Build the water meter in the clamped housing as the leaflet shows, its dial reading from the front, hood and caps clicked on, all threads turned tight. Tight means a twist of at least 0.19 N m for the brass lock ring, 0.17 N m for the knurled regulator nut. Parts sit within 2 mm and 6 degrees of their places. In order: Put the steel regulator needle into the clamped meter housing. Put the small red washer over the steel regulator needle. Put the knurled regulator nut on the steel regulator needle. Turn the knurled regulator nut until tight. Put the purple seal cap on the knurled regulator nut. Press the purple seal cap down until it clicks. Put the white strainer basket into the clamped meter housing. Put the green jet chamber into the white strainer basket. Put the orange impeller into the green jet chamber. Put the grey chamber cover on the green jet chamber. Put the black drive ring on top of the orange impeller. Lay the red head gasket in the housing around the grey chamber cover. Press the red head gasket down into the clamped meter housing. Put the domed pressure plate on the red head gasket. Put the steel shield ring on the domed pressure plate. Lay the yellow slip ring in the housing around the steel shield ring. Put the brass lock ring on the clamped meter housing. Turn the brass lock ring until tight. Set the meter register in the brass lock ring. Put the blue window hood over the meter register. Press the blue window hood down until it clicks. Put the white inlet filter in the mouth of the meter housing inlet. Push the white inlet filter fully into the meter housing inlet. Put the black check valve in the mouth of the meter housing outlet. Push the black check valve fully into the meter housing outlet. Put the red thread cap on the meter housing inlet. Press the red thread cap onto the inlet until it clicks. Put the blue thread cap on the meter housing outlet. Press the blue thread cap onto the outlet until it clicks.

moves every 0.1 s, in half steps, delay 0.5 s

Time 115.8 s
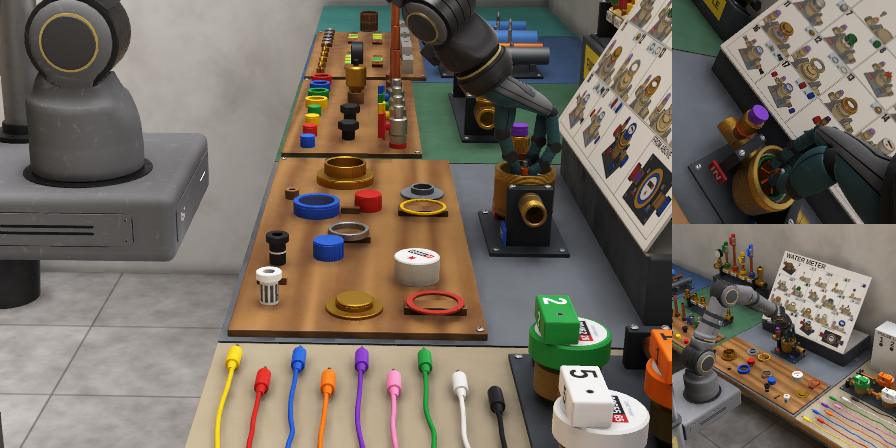C519 R557588563503600501599497513004t513530604i520545606m505547605e466497568

Rt500497500i500503500m500503500
Rt500498500m500504500
Rt501500500
Rm500504501
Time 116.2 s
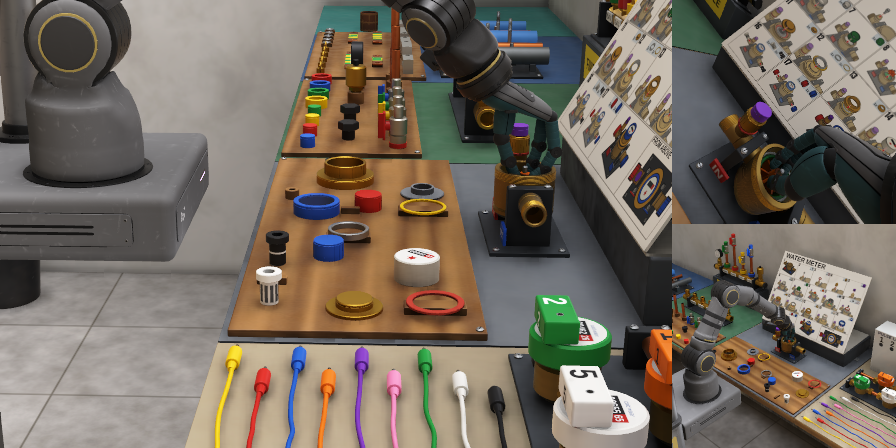C519 R557589564503600501599497513008t512528604i521547606m504549605e467497567

hold
Rm499504502
Rm499505502
R502492498
R502476496
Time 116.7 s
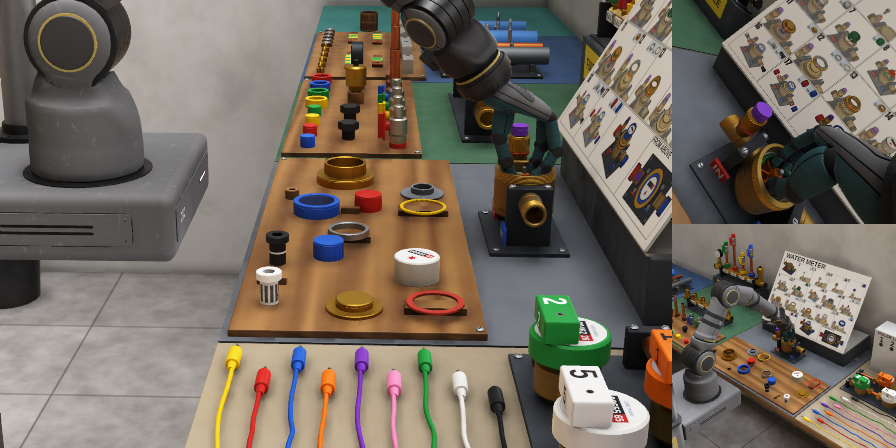C519 R556589564503600501599497513012t512526604i520550605m504550604e467497567

R502462496
R500452498m500503501
R500456500i500503500m501499500
R498470500t500499500m501498499
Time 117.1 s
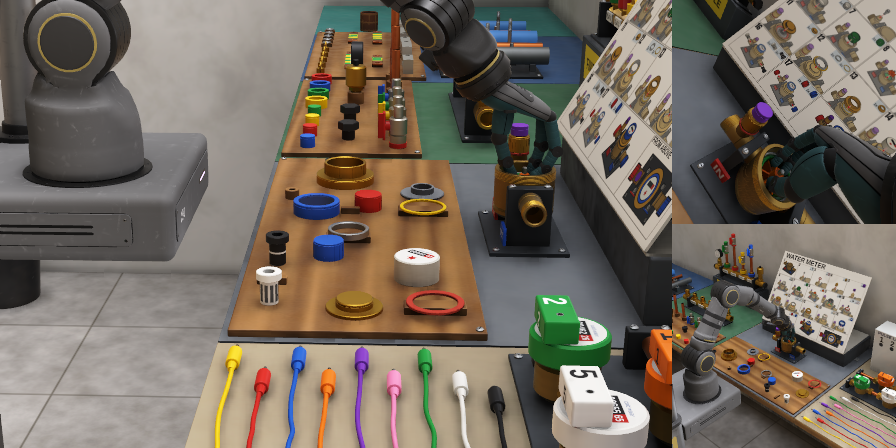C519 R556589564503600501599497514012t513526604i520550605m504551605e467497567

R500484498m501498499
hold
hold
hold
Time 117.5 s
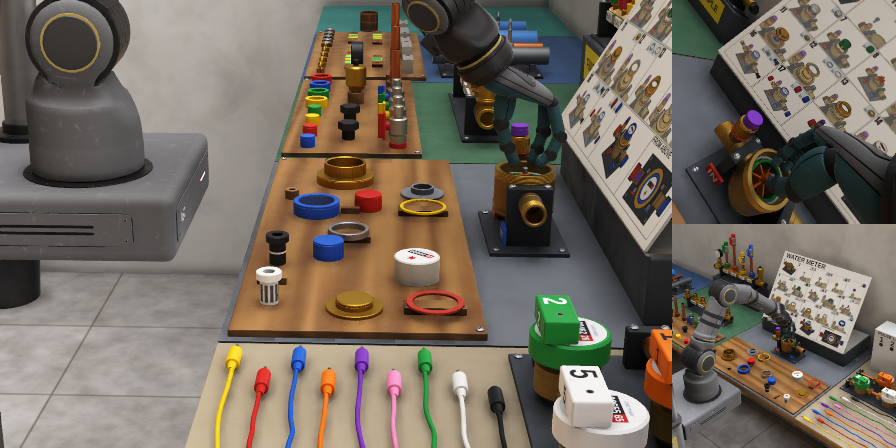C519 R557584563503600501599497513014t513526604i520550605m504555606e465496568

hold
Rt500497501i500505501m500498499
Rt499487502i498516502m499489489
Rt500474501i496527501m499485475
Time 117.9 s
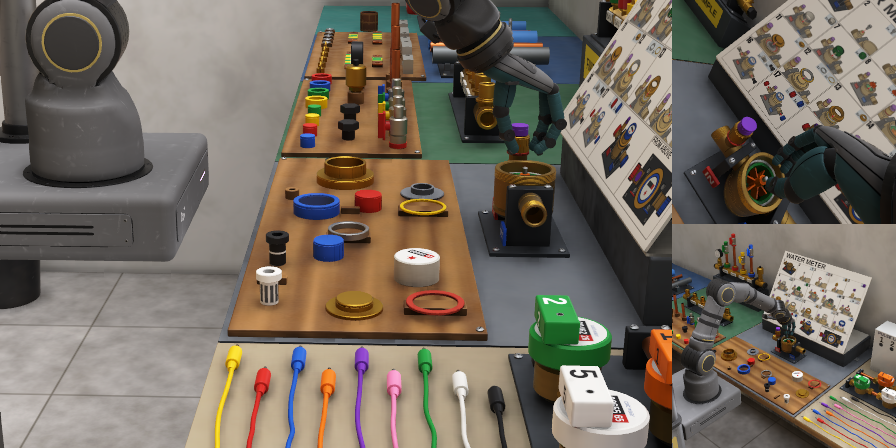C519 R557581563503600501599497513015t513526604i521553605m505553605e464495569

Rt500470499i496529498m501486467
Rt501476497i495520496m501494473
Ri495510497m501499483
hold
Rm500501496
R498496500t500501500i500498500
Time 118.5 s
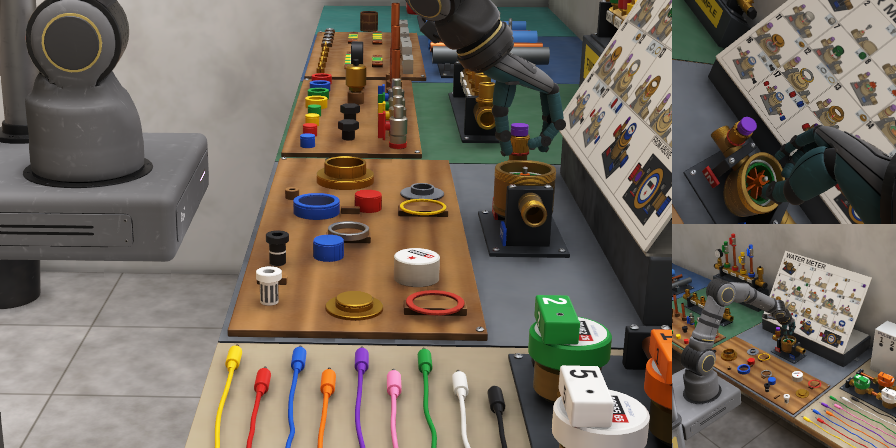C519 R557581563503600501599497513030t512513606i519569608m504542593e464495569

R492478510500492500500t500507501i500493501m500500499
R483460521500480502500t500510498i500488494
R466460542500468502500t500512493i500485487
R449474564498458504500t499513487i500488487
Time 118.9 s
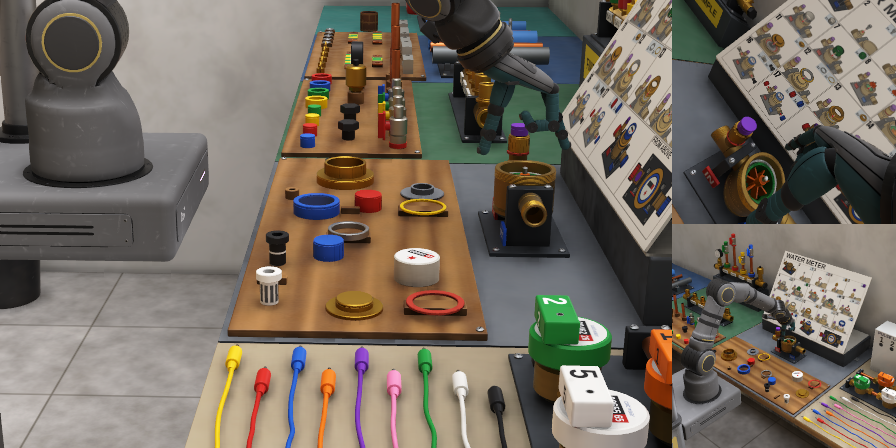C519 R557581563503600501599497513060t513490603i513588604m505536564e464495569

R434500585498454504500t500511489i501490493
R423522600498452504500t500510493i500497498
R419540606500452502500t500502497i500496500
R417552606500452502500t500504499
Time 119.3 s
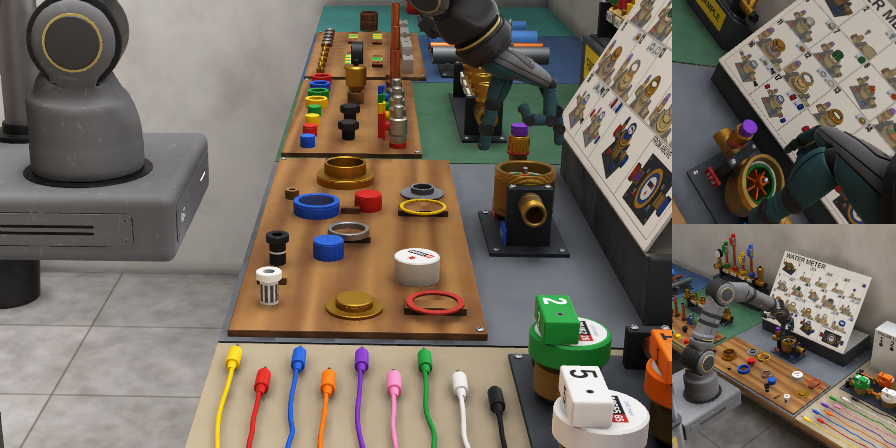C519 R556579565503600501599497517050t513496604i513580604m505537562e462494569

R423570594500452502500i500498499
R434586583500452502500t500501500i500499500
R451600560502454502500i500498500
R468602540502460500500t500502499i500496499m500500499
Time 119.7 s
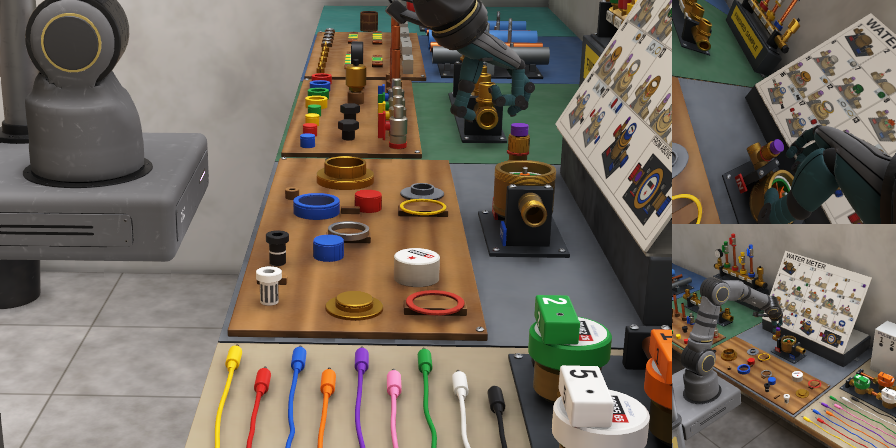C519 R547577576501600500592499538028t513511592i513566592m505537562e456491569

R483578521502472500500t500501500i500501500m500500501e553528489
Ri500502500
Rm500500501
hold
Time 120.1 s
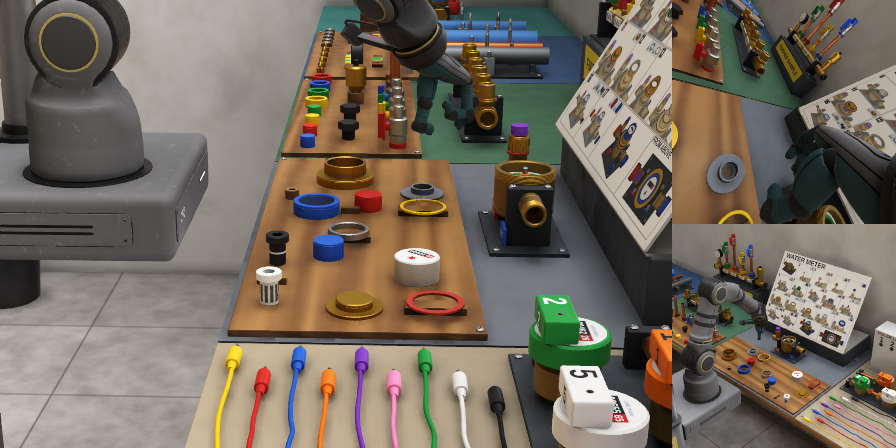C519 R535586591500600499580500560023t513515591i513564591m505537562e455490569

hold
hold
hold
R500510498
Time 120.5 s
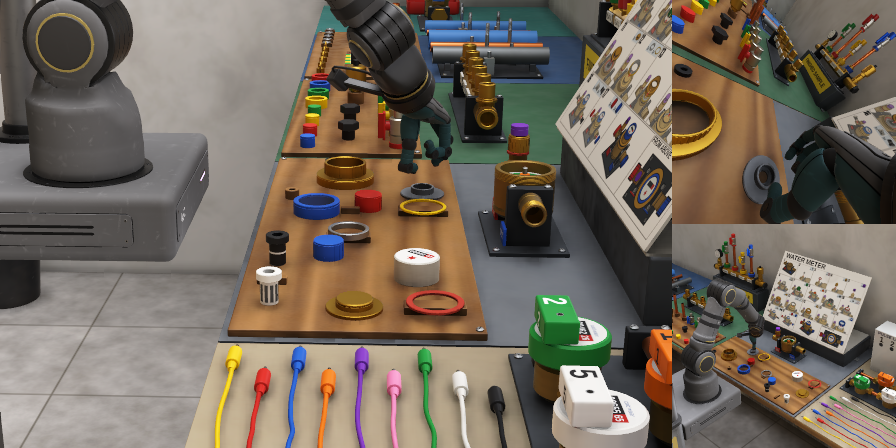C519 R531599596500600500568500573022t513515591i514563591m505537563e463495567

R500520498
R502530500
R502530500t501503500i500497500
R502524500t501505500i500495500
hold
R500508498i500495500
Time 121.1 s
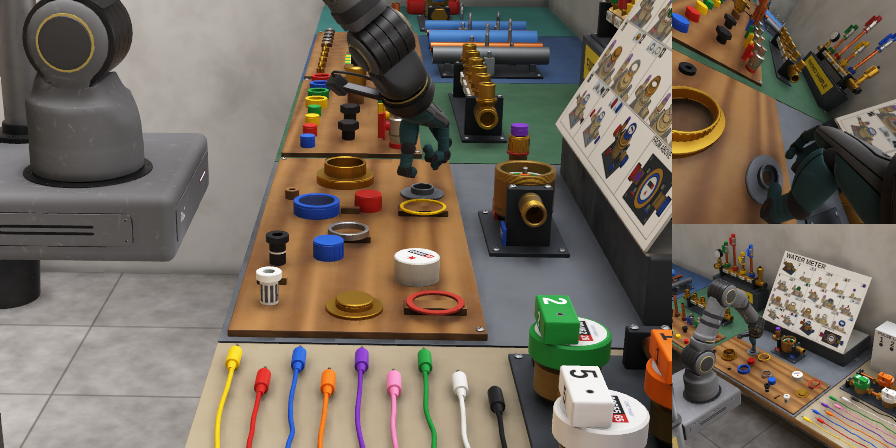C519 R530600596500600500567500574023t513515591i514564591m505537563e464495567

Rt500502500i500495500
Rt500497500i500499500
Rt500500499i500498499m500500499
Rt500502499i500498499m500500497
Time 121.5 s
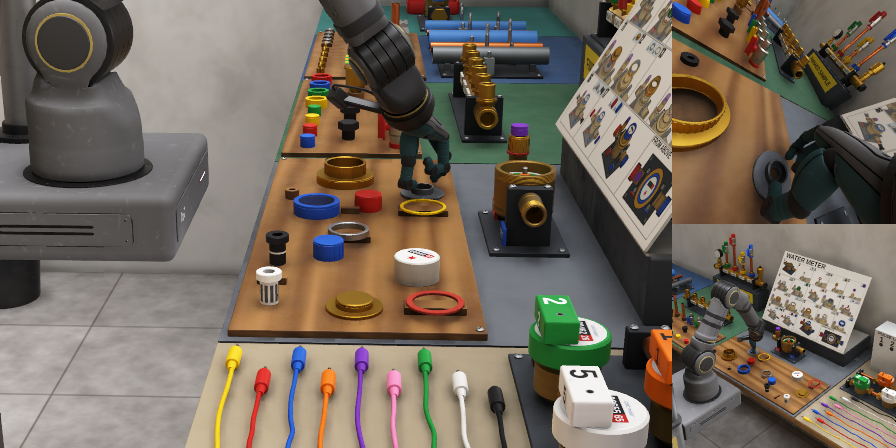C519 R531605596500600500567500574019t514517591i514561591m505537563e467497566

R500500500
R500496500t500504499i500497499m500500497
R500474500i500496499m500500497
R502448498
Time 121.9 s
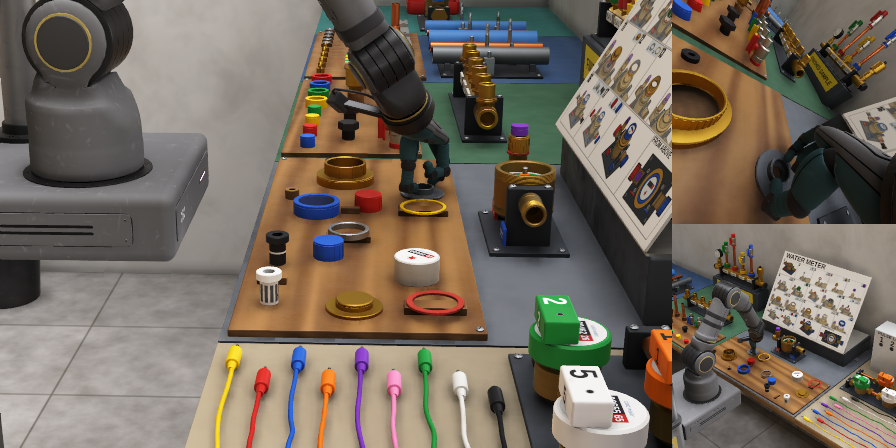C519 R531606596500600500567500574016t514518591i514557591m505537563e467497566

R508414490t500504499i501495499m500500497
R515390481
R530382461
R545388442i501494498m500500498
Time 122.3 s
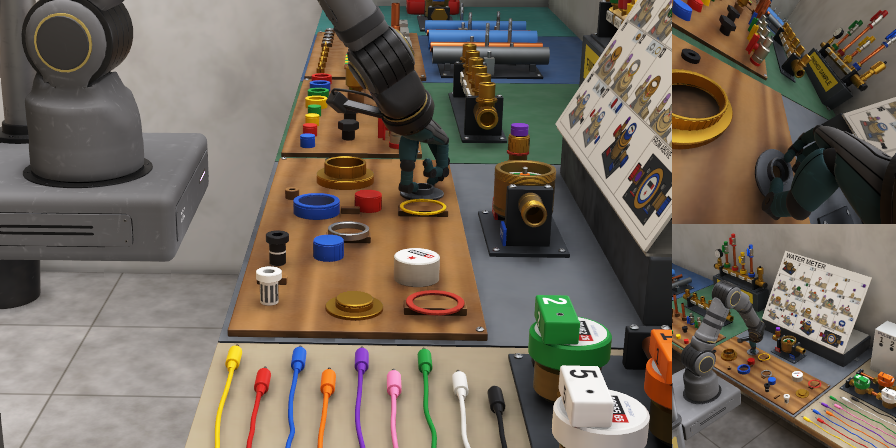C519 R531605596500600500567500574015t514520590i514557591m505537559e467497566

R560406421
R573426406
R579444396m500501498
R584458392
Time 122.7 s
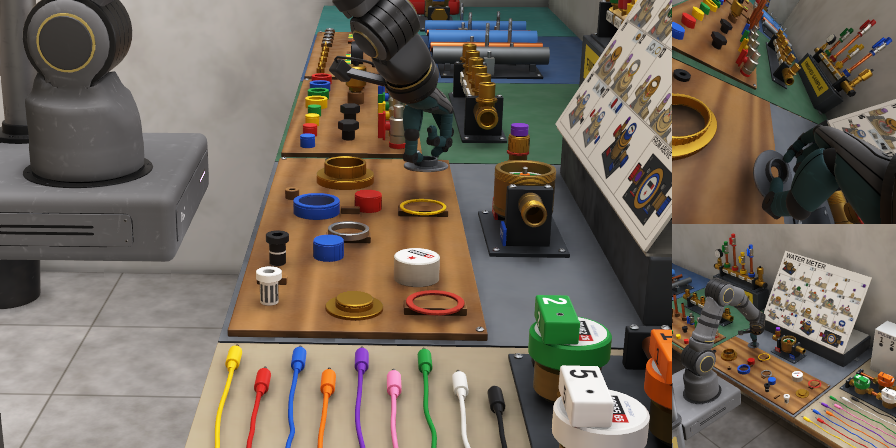C519 R532593595500600500567499574014t514520591i514557592m505537556e461493568

R584484392
R579514398
R560548421
R541568446
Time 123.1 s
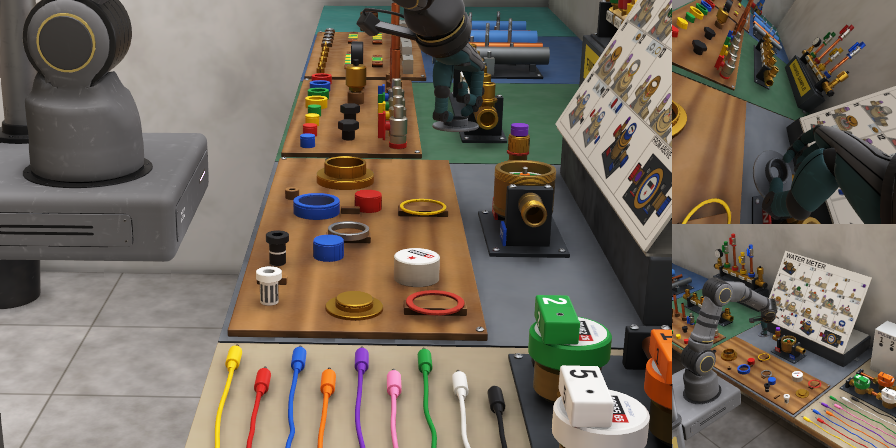C519 R541579584500600500567500574014t514520591i514557592m505537554e458492567

R521560473
R509538486
hold
hold
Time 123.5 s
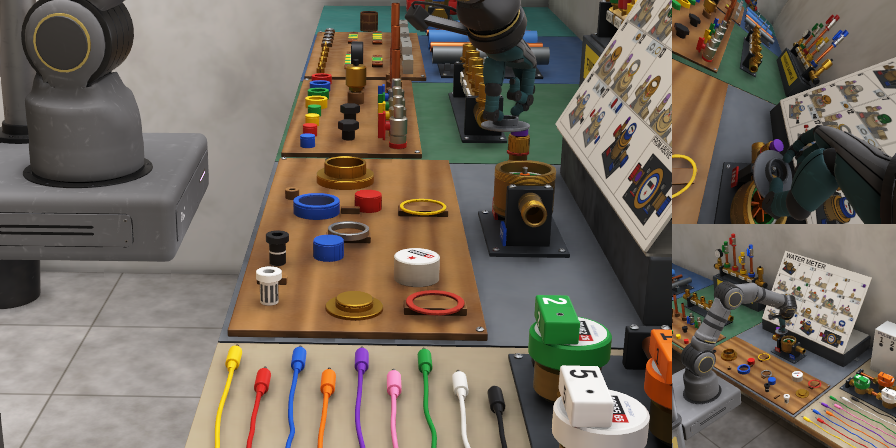C519 R554576568499600500567500574015t514520591i514557592m505538553e467498563

hold
hold
hold
R500500500502500500500
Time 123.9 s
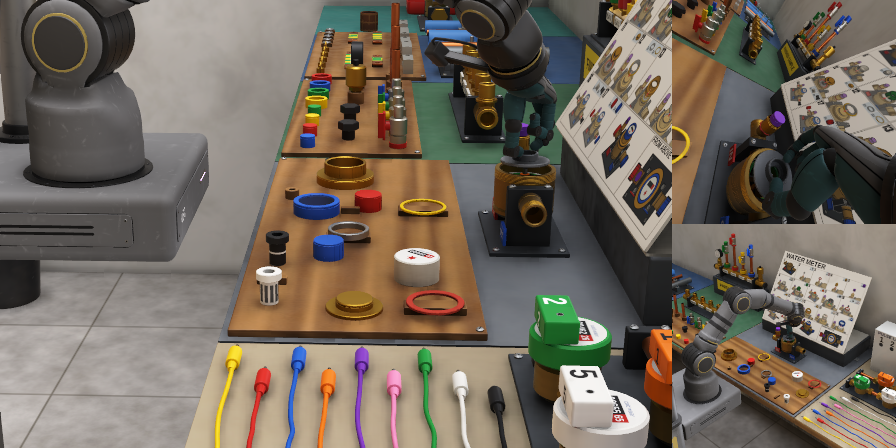C519 R557585563500600500567500574015t514520591i514557592m505538553e474504559

R502506498508500502500
R502510498510500502500
R502514496
R500514498
R500514500
R500514500t500502499i500497499
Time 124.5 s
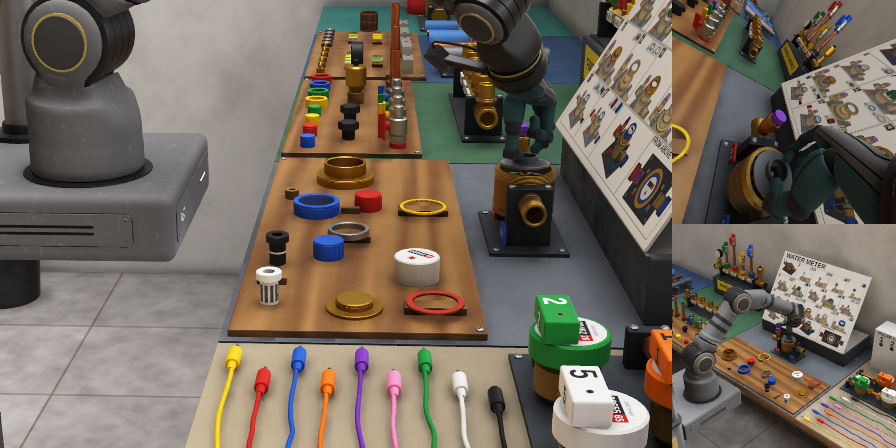C519 R557585563500600500567500574015t514520591i514557592m505538553e474504559

R500510500t500501500i500499500
R500508500t500499500i500501500
Rt500498500i500502500
Rt500497500i500503500
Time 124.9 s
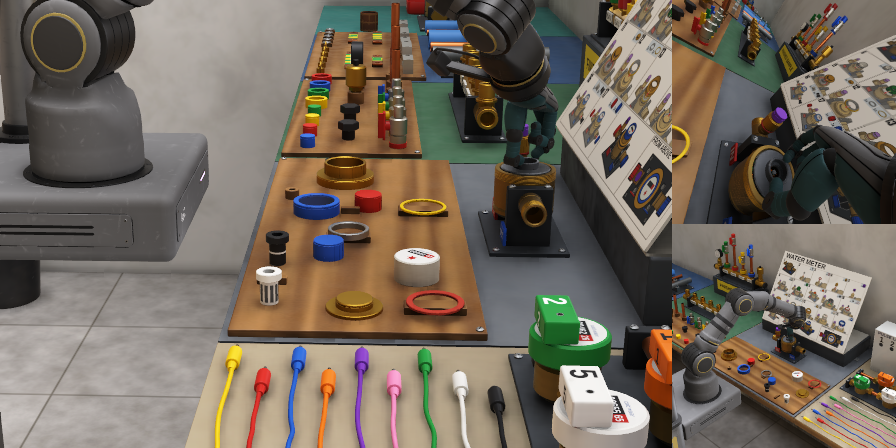C519 R558587563499600504567498574015t514520591i514557592m505538553e475506558

Rt500497500i500505500m500499504
Rt500497500
hold
Rt499498500
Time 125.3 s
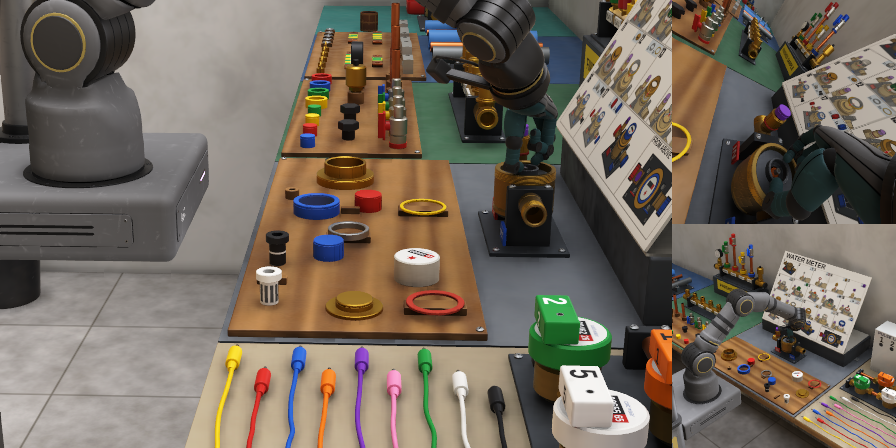C519 R558589563499600505567497574015t514520591i514557592m505538553e476506557

Rm500500501
Rt499498500
hold
hold
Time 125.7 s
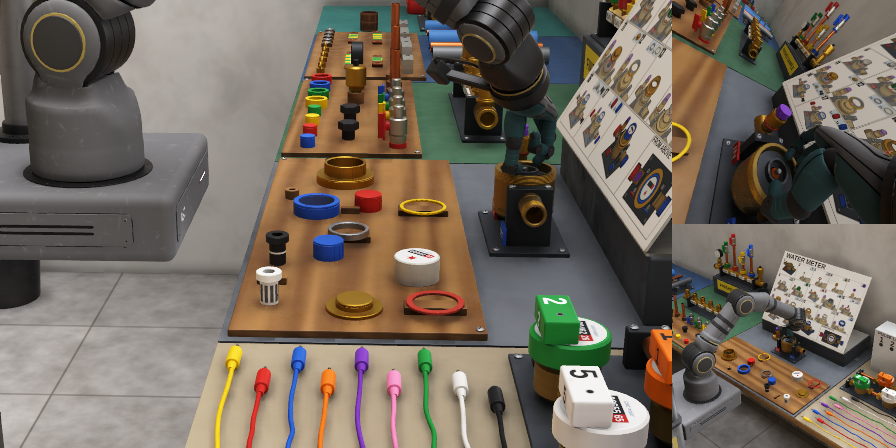C519 R558589563499600505567498574020t514517591i514562592m505537556e476507557

R498474500500496500500t501503501i500495500m500500505
R494448506500492500500
R477426527498486498500t501504500
R457424554498480498500t500501499i500498499
R436450581496476498500t500503499i501496498m500500499
R421482598496476500500t500501500i500500499m500500501
R415512604496476500500i500499500m500500499
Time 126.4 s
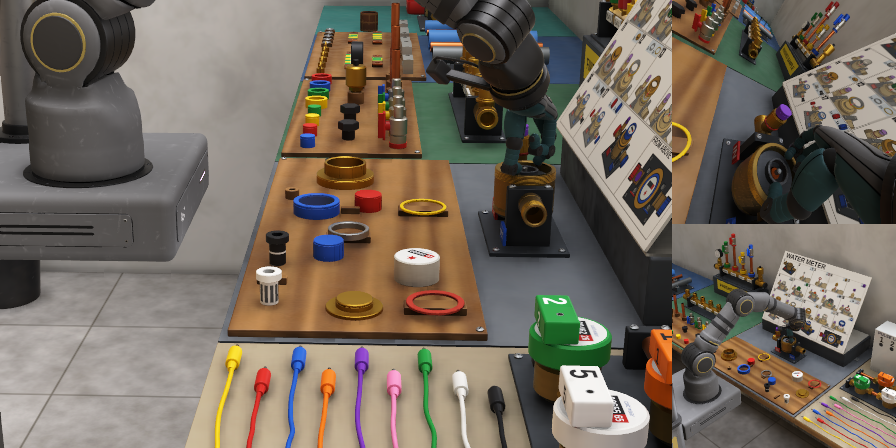C519 R558589563499600504567498574021t513516590i514562592m505537559e476506557

R410528608498478500500i499502501m500500501
R410536608498478500500
R410538610498480500500
R410538608498480500500
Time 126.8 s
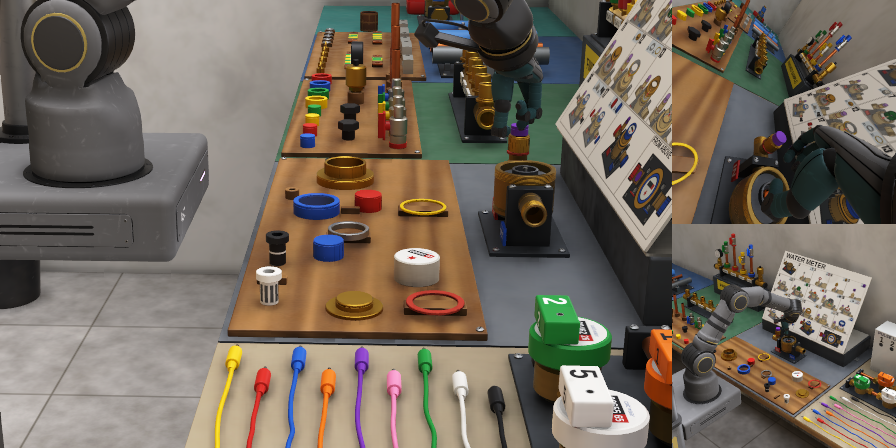C519 R553578569499600503561498580015t514520590i514557591m505537562e470500560

R412538608498480500500e470484531
R412540608498480500500
R412540608500480500500
R410540608500480500500
